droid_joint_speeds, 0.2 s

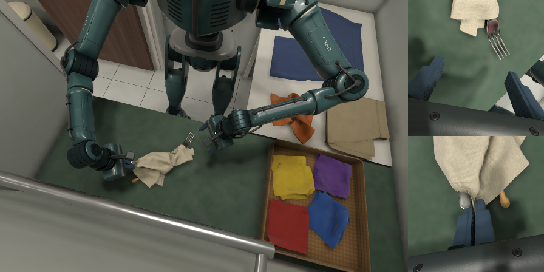R joints 53 25 -51 66 66 -92 -89, 540 -170 839, -9 24 -97, 89 46 3, 2. L joints 68 46 -94 112 78 -55 9, 391 89 851, 2 -41 -91, -83 -52 22, 81. Torso joints 421. Base. Camera 638 89 1530, -36 -2 -93, -17 99 5

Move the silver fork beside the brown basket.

[0.00, 0.00, 0.00, 0.01, 0.00, 0.00, 0.00, 1.00, 0.04, -0.29, -0.05, 0.03, -0.36, -0.30, 0.93, 0.31, 0.000, 0.000, 0.000, 0.00]
